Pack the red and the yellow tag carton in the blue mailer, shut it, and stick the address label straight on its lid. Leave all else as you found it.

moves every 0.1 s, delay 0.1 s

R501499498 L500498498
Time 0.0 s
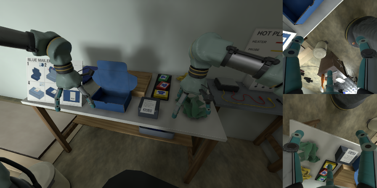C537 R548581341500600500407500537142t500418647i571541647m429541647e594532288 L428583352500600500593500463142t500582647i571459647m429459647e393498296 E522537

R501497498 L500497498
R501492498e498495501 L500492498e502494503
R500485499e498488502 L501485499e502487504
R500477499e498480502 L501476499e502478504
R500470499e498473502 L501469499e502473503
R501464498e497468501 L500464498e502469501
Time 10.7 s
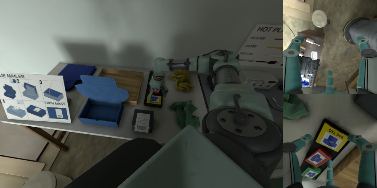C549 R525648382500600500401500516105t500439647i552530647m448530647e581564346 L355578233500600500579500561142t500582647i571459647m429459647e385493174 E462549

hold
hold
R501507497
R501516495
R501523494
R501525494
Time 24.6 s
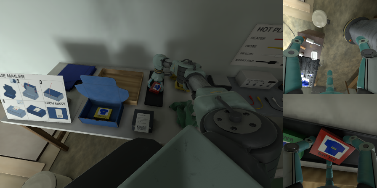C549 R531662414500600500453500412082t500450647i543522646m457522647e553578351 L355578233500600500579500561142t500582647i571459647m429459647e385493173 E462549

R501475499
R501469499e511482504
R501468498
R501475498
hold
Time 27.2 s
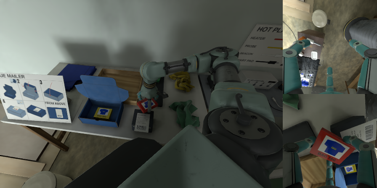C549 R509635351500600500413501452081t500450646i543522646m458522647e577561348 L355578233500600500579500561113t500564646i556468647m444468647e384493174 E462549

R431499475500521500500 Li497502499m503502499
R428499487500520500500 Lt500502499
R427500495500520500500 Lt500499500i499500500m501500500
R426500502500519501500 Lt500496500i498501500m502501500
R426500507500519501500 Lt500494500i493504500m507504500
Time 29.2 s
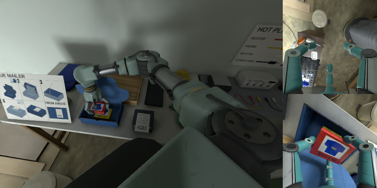C549 R439637349500600500401500513081t500450646i543522646m458523647e509565349 L355578233500600500579500561083t500549647i543475647m457475647e385493173 E462549

hold
L502498499
hold
hold
R503509504 Lt500499500i499501500m501501500
R504520509 Lt500493499i492505499m508505499
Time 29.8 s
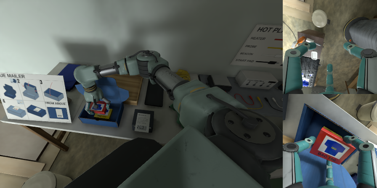C549 R440637349500600500401500513081t500450646i543523646m458523647e509565350 L355578232500600500579500561082t500549647i543475647m457475647e386493173 E462549

R505534512500501500500 Lt500497500i497502500m503502500
R505541511 Lt500493499i492505499m508505499
R504539507 Lt500484497i481511495m519511495
R503533504m516496498 Lt500496500i496502500m504502500
R502523501 Lt500497500i496502500m504502500
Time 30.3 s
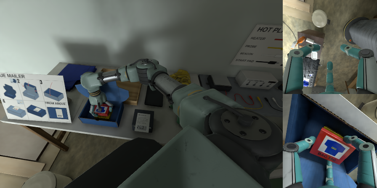C549 R441650353500600499401501514081t500450646i543523646m458523647e509573347 L355578232500600500579500561052t500536645i529484644m471484644e385493173 E462549

R502517500 Lt500505502i507496503m493496503
R502509500
R502505499
Lm498499500
Rt500503500i488497499m512497499 Lt500497500i499501500m501501500
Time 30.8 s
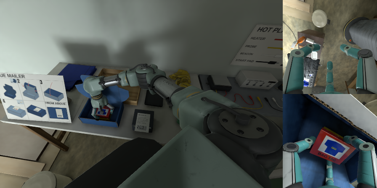C549 R441656353500600500401500514081t500450646i543523646m458523647e508578346 L355578232500600500579500561062t500540646i533481647m467481647e386493173 E462549

Rt500501500i496499500m504499500 Lt500496499i494504498m506504498
Rt500499500i501500500m499500500 Lt500498500i499501500m502501500
Rt500498500i502501500m498501500 Lt500495499i493504498m507504498
Rt500496500i503502500m498502500 Lt500500501i502499501m498499501
Rt500495500i503502500m497503500
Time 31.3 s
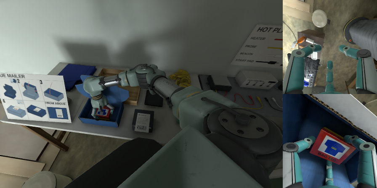C549 R441656353500600500401500514085t500449646i545523647m455523647e508578346 L355578232500600500579500561052t500535646i529484646m471484646e385493173 E462549

Rt500494500i505505500m494505500
Rm495504500 Lt500501500
Rm497503500 Li501499500m499499500
hold
R501496500i500501500 Lt500499500i499500500m501500500
R501482500 Lt500494499i493504498m507504498
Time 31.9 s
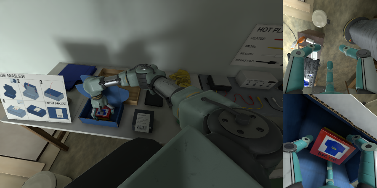C549 R441656353500600500401500514099t500442646i550528647m450528647e508578346 L355578232500600500579500561058t500537647i532482647m468482647e385493173 E462549

R501465498 Lt500497500i497502500m503502500
R502446493500498501500 Lt500494498i493504498m507504498
R504437487500495501500t500505500i496498500m503498500 Lt500486496i483509494m516509494
R509438485500488502500t500512500i490494500m510494500 Lt500499500i499501500m501501500
R515445486500482504500i490494500 Lt500493498i491505497m509505497
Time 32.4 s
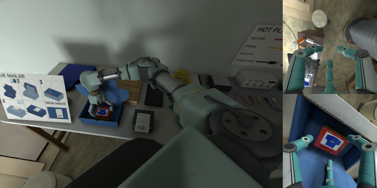C549 R441643351499600500401499512098t500443646i549529647m451528647e511570349 L355578232500600500579500561039t500529645i524486645m476486644e386493173 E462549

R520455489500477505500t500508500i490494500m510495500 Lt500503503i505497504m496497504
R522461491499475505500t500510500i490494500m511494500 Lt500496499i495503499m505503499
R522465492499475505500t500511500i490494500m511494500 Lt500502502i503499503m497498503
R522467493499475505500t500512500i490494500m511494500 Lt500498499i497502499m503502499
R521467493500475505500t500512500i489494500m511494500 Lt500490497i488507495m512507495
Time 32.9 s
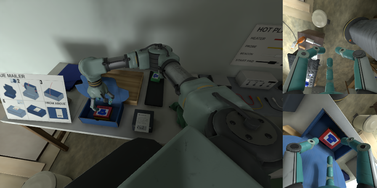C549 R447625347493600499402493484063t500460647i534520647m466520647e521560354 L355578232500600500579500561030t500525645i519489645m481489645e385493173 E462549

R522468493500474505500t500512500i489494500m510494500 Lt500499500i498501500m501501500
R522467493500474505500t500503499i496498499m504497499 Lt500492498i489506496m510506496
R522467494500474506500t500507498i491495497m509495497 Lt500505503i508495504m492496504
R522467494500474506500t500501499i498499499m502499499
R522468494500474506500t500506499i494496498m506497498
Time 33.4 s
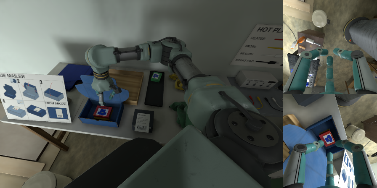C549 R455612344487599496414486451036t500473646i522513646m478513646e533556356 L355578232500600500579500561015t500519644i512493643m488493643e385493173 E462549

R521468494500475505500t500500501i501500501m499501501 Lt500502501
R521468494499475505500i499499500m502499500
R521468493499475505500t500504499i494496498m507496498
R521467493499474505500t500501500i500500501m500499500
R522468493500474506500t500500501i503502502m497502502
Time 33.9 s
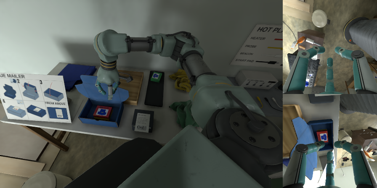C549 R463600342482598490438481424027t500476646i518510645m482510645e543552357 L355578232500600500579500561032t500524647i521488647m480489646e385493173 E462549

R521469494500476505500i505503502
R515477496500483504500t500498501
R509487497500490502500
Rm499500500
hold
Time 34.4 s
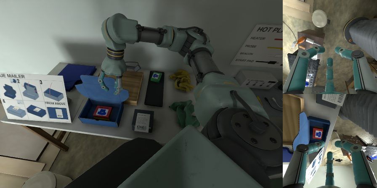C549 R469589339479597485463478410032t500476647i521512646m480512647e549548357 L355578232500600500579500561032t500524647i521488647m479489646e385493173 E462549

hold
R501499500
B500502498
B499507490
B498514478
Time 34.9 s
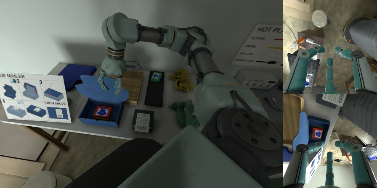C549 R469589339479597484464478409032t500476647i521512646m479512647e549548357 L355578232500600500579500561032t500524647i521488647m479489646e385493173 E462549

B497522465
B497530454
B496537444
B496542435
B496547427
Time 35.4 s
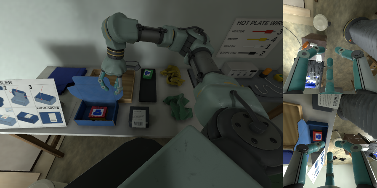C550 R469589339479597484464477409032t500476647i521512646m479512647e549548356 L355578232500600500579500561032t500524647i521488647m479489646e384493173 E462549

B496551421
B496553417
B496554416
B496555416
B496554417
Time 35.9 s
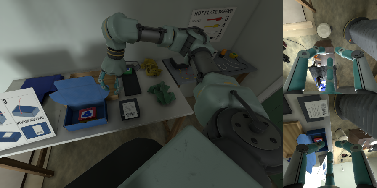C549 R469589340479597484464478409032t500476647i521512646m479512647e549548357 L355578233500600500579500561032t500524647i521488647m479489646e385493174 E462549

B496551420
B496547426
B496543434
B496537443
B497530452
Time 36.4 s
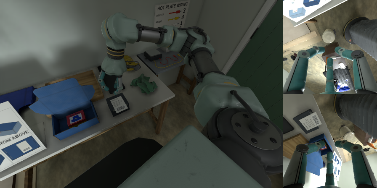C549 R469589340479597485464478409032t500476647i521512646m479512647e550548357 L355578233501600500579499561032t500524647i521488647m479489646e385493174 E462549

B497523463
B498516476
B499508489
hold
hold
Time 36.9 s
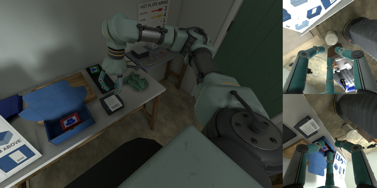C549 R470589340479597485464478409032t500476647i521512646m479512647e551548357 L355578233501600500579500561032t500524647i521488647m479489646e386493174 E462549

hold
hold
hold
E501500
E514500
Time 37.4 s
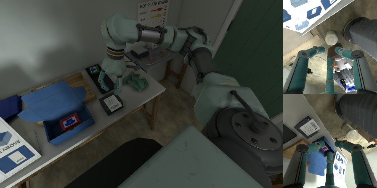C549 R469589339479597484464478409032t500476647i521512646m479512647e549548357 L355578232500600500579500561032t500524647i521488647m479489646e385493173 E462549

E541500
E576499
E607498
E626498
E626498
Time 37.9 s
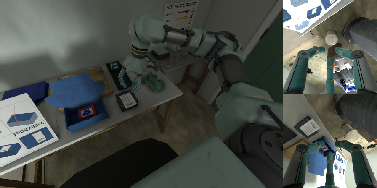C549 R495589343476597490444478420032t500476647i521512646m479512647e578548342 L360578266500600500591500541032t500524647i521488647m479489646e375493201 E476549

E608498
E575498
hold
hold
hold
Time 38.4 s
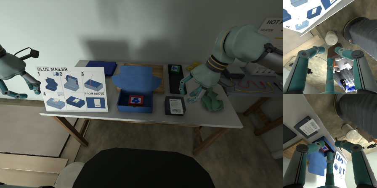C549 R552589331474597503412478458032t500476647i521512646m479512647e622548289 L395578329500600500600500491032t500524647i521488647m479489646e377493266 E505548

hold
hold
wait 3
L499499497500499499500
L496499495500497499500
L493499492501494497500e490509493
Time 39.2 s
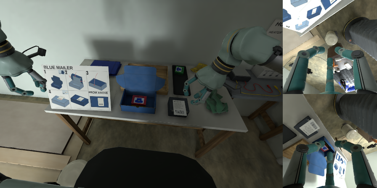C549 R554589329474597503411478460032t500476647i521512646m479512647e624548286 L397578331501600500599499489032t500524647i521488647m479489646e378494268 E506548

L489500490501491496500e485514488
L487501487501489494500e480520484
L486504486500487493500e478525482
L487506484500486492500e476531480
L489510483499485490500e475537480
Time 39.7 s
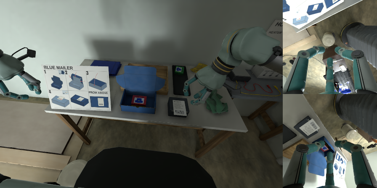C549 R554590329474597503411478460032t500476647i521512646m479512647e624549286 L393579328508600501600492502032t500524647i521488647m479489646e372499262 E506548

L492513483499484489500e474544480
L497517484497484487500e474551483
L503521487497484486500e476557487
L511523490495485484500e479563493
L519525494495487484500e483568500
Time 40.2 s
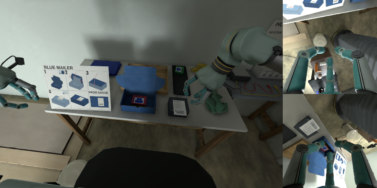C549 R554589330474597503411478460032t500476647i521512646m479512647e624548287 L391586322524597502594476524032t500524647i521488647m479489646e361517253 E506548

L528525499494489484500e488571509
L535525505493491485500e494573519
L542524512493493486500e500574529
L547522518492495487500e507572538
L551519524493497490500e515567547
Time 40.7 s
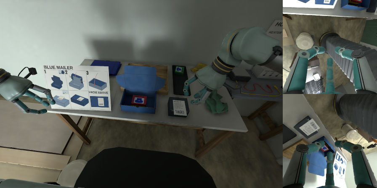C549 R554590330474597503411478460032t500476647i521512646m479512647e624549287 L403596324544590498582460540032t500524647i521488647m479489646e357543256 E506548

L555516529494498493500e522557555
L558512534495499496500e528546561
L560507537495500499500e533534564
L561503538496501502500
L561497537498501505500
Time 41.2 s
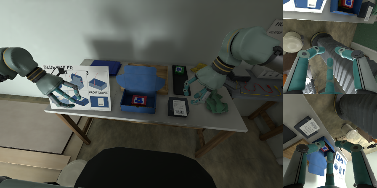C549 R554589329474597503411478460032t500476647i521512646m479512647e624548286 L425602336552585491578457545032t500524647i521488647m479489646e364565276 E506548

L560493536500501507500
L558488533501501509500e545496560
L555485530502501510500e545488556
L551482526503501510500e543481550
L546481523504501510500e542481544
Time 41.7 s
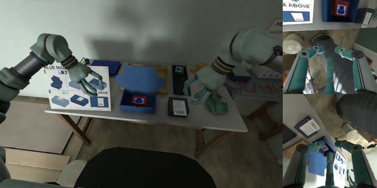C549 R554589329474597503411478460032t500476647i521512646m479512647e624548286 L448599350542590490583466544032t500524647i521488647m479489646e381568300 E506548

L541480520505501510500e539481537
L536481516505500510500e536480532
L530482513505500509500
L524485509504499507500
L517488507503499505500
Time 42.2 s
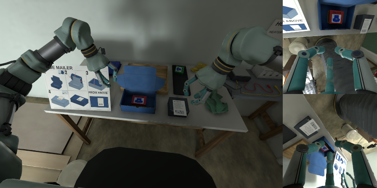C549 R554589329474597503411478460032t500476647i521512646m479512647e623548286 L463592358529595495587475542032t500524647i521488647m479489646e395560314 E506548

L511491504502500503500
L506494502
L503497500501500501500
hold
hold
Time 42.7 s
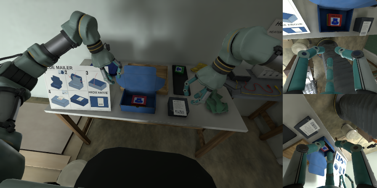C549 R554589329474597503411478460032t500476647i521512646m479512647e623548286 L467590360526597497588478542032t500524647i521488647m479489646e400556318 E506548

hold
R488511510501496499500
R476523522502492498500
R464535532502488498500
R459540537503486497500
R457542538503486497500
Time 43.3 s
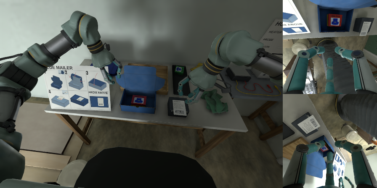C549 R548595335475597503414479454032t500476647i521512646m479512647e618552292 L467590360526597498588478542032t500524647i521488647m479489646e400556318 E506548

R456542538504485497500
R457542538504485497500
R457541538504485497500
R457542538504486497500
R457542538504486497500
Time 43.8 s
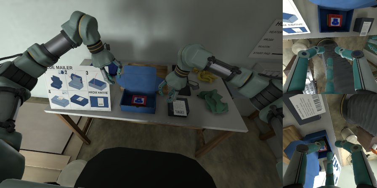C549 R532612350479598501425484436032t500476647i521512646m479512647e598564305 L467590359526597498588478542032t500524647i521488647m479489646e400556318 E506548

R458543538504486498500
R460545536504486498500
R468551530504488498500
R477556522503491498500
R490556512
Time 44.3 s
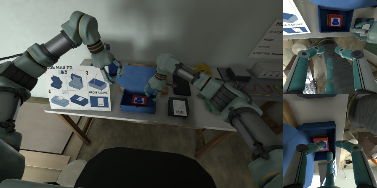C549 R515630365482598501438489423032t500476647i521512646m479512647e573575312 L467590359526597498588478542032t500524647i521488647m479489646e401556318 E506548

R499551504
R507540500
R512529497
R517516494
R521508489
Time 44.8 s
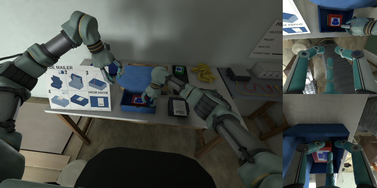C549 R514649369483599501441491420032t500476647i521512646m479512647e564584310 L467590359526597498588478542032t500524647i521488647m479489646e401556318 E506548

R525502484
R529500478
R530499474i502500501
R531499473 L501499499
R530498473 L502501505
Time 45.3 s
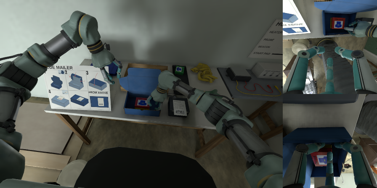C549 R523652363483599502441491420031t500476647i519512646m479512647e576588305 L467590359526597498588478542032t500524647i521488647m479489646e401556318 E506548

R528497475i502500501 L503503512
R518490483 L504506520
R508479493i502500501 L505508526
R501463501500501501500i502500500 L506510531
R503449504499503501500i500500499 L505511533
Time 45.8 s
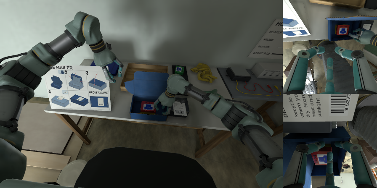C549 R532650355483599502441491420032t500476647i521512647m479512647e588588301 L467592365526597497588478542032t500524647i521488647m479489646e404556320 E506548

R511442508498508502500 L506512533
R521441512497514503500 L506512533
R530444516496519504500i499500500 L507513532
R535448519495522504500 L508515532
R536450520495523504500 L508518529
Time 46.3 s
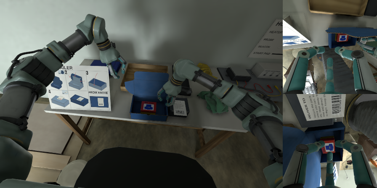C549 R537629359481598502432488428032t500476647i521512646m479512647e594575304 L470597378526597497588478542032t500524647i521488647m479489646e414555324 E506548

R536452521495523504500 L509522525
R533459529496521504500 L508526517
R529468537496518504500 L508528509
R519485543497513503500 L507526502
R510498541 L506522499
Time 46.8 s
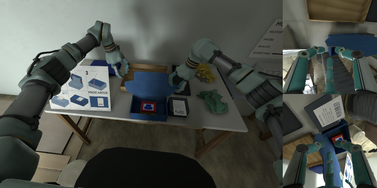C549 R550612370475597502414480452032t500476647i521512647m479512647e597563305 L473606388526597497588478542032t500524647i521488647m479489646e424557327 E506548

R503505529 L503514498
hold
hold
hold
hold
